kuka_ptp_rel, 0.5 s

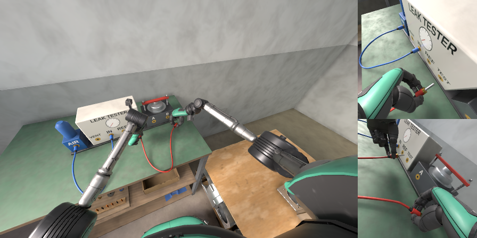R joints 46 30 -43 65 78 -53 -42, 595 -144 853, 4 13 -99, 61 78 13, 10, tips 16 35 123, 23 60 125, 6 60 124, -10 43 56, -22 42 51. L joints 33 3 -35 86 -4 -103 136, 542 70 880, 42 -34 -84, 6 -91 40, 10, tips 15 -34 124, 23 -59 125, 6 -60 125, -10 -43 56, -22 -42 51. Torso joints 322. Base. Camera 105 -22 1383, 70 -20 -69, -26 -96 1

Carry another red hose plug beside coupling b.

R: PTP_REL {A1 -0.04, A2 -1.25, A3 0.15, A4 -2.56, A5 0.44, A6 0.94, A7 -2.35}
R: GRIP(0.0)
R: SET_thumb({thumb_x 0.1, thumb_y -3.3, thumb_z 1.4})
R: SET_index({index_x -0.7, index_y 1.3, index_z 0.2})
L: PTP_REL {A1 -0.12, A2 -0.20, A3 0.09, A4 -1.79, A5 -0.07, A6 1.78, A7 0.04}
L: GRIP(0.0)
